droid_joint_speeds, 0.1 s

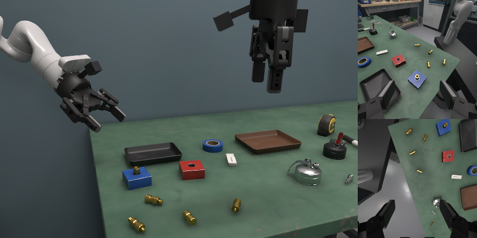R joints 1 12 -25 81 4 88 84, 422 -184 272, 1 1 -100, 93 36 1, 85. L joints -48 48 -61 100 -18 58 103, 466 167 146, -11 -82 -56, -99 13 1, 85. Camera -134 -209 367, 90 30 -30, 32 -95 0

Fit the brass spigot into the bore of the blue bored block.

done
